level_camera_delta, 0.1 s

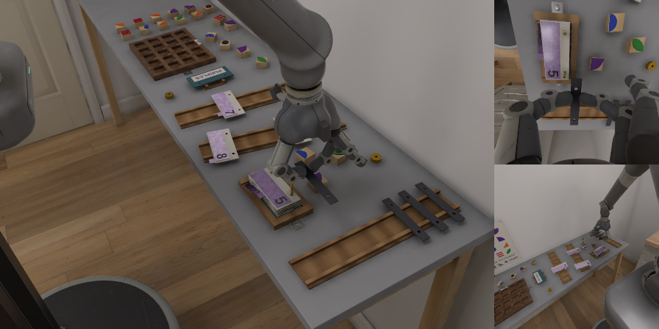R 76 622 682, 6 100 2, 88 -6 48, 10, tips 0 -19 158, 30 94 176, 0 14 160, -30 102 174. Camera 723, -4 66 75, 100 7 0

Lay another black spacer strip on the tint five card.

R454501524498500500490t500504498i500500500m500494497r500507496
